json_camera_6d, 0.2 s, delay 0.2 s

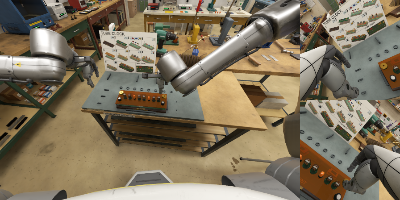R 55 -60 569, 0 64 76, 3 -76 64, 15, tips 15 29 134, 16 72 135, 7 47 80, -11 44 72. L -274 -102 529, 0 64 77, 6 76 -64, 39, tips 12 -13 134, 16 -89 136, 7 -47 80, -11 -43 72. Base. Head -4 50. Camera 551, 0 -64 -77
{"right": {"position": [0.055, -0.060, 0.569], "rotation": [-0.999, -0.025, 0.022, 0.033, -0.764, 0.644], "gripper": 0.015, "thumb": [0.015, 0.029, 0.134], "index": [0.016, 0.072, 0.135], "middle": [0.007, 0.047, 0.080], "ring": [-0.011, 0.044, 0.072]}, "left": {"position": [-0.274, -0.102, 0.529], "rotation": [0.998, -0.048, 0.040, 0.062, 0.764, -0.642], "gripper": 0.039, "thumb": [0.012, -0.013, 0.134], "index": [0.016, -0.089, 0.136], "middle": [0.007, -0.047, 0.080], "ring": [-0.011, -0.043, 0.072]}, "base": [0.000, 0.000, 0.000], "head": [-0.071, 0.868]}

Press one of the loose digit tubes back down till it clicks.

{"right": {"position": [0.020, -0.034, 0.588], "rotation": [-0.999, -0.037, 0.034, 0.051, -0.763, 0.644], "gripper": 0.015, "thumb": [0.015, 0.029, 0.134], "index": [0.016, 0.072, 0.135], "middle": [0.007, 0.047, 0.080], "ring": [-0.011, 0.044, 0.072]}, "left": {"position": [-0.274, -0.102, 0.530], "rotation": [0.998, -0.048, 0.040, 0.062, 0.764, -0.642], "gripper": 0.039, "thumb": [0.012, -0.012, 0.134], "index": [0.016, -0.089, 0.136], "middle": [0.007, -0.047, 0.080], "ring": [-0.011, -0.043, 0.071]}, "base": [0.000, 0.000, 0.000], "head": [-0.070, 0.868]}
